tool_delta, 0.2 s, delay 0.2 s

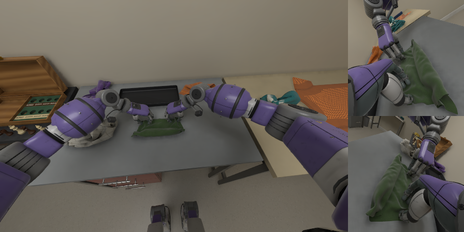R 1 526 345, 0 100 0, -100 0 9, 24, tips 15 26 125, 24 66 125, 6 64 125, -10 40 66. L -155 526 331, 0 100 0, -96 0 -26, 23, tips 14 -27 125, 24 -66 125, 7 -65 125, -10 -40 66. Base. Head -5 55. Camera 1341, 0 82 58, 100 0 0

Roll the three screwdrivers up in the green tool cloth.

R500504503500500500485t500509499i500494501m500492500r500500500 L501495503500500500485t501492499i500508500m500508500r500500500 B500500500
